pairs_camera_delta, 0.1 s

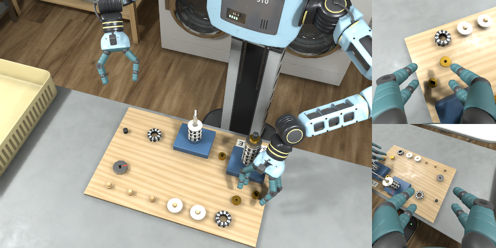R -197 -138 1169, 10 97 23, -99 12 -9, 71, tips 19 -44 131, 19 44 131, -19 44 131, -19 -44 131. L 202 197 1155, -36 83 43, -76 -53 38, 61, tips 19 39 131, 19 -39 131, -19 -39 131, -19 38 131. Camera 1111, 0 -59 -81

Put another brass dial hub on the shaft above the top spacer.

R: position x=+0 y=+0 z=+0 rotation rx=+0.0 ry=+0.1 rz=-0.1 grip=+1 thumb thumb_x=+0 thumb_y=+0 thumb_z=+0 index index_x=+0 index_y=+0 index_z=+0 middle middle_x=+0 middle_y=+0 middle_z=+0 ring ring_x=+0 ring_y=+0 ring_z=+0 | L: position x=+0 y=+3 z=+3 rotation rx=+0.0 ry=+0.0 rz=+0.0 grip=+1 thumb thumb_x=+0 thumb_y=+1 thumb_z=+0 index index_x=+0 index_y=+0 index_z=+0 middle middle_x=+0 middle_y=+0 middle_z=+0 ring ring_x=+0 ring_y=+0 ring_z=+0
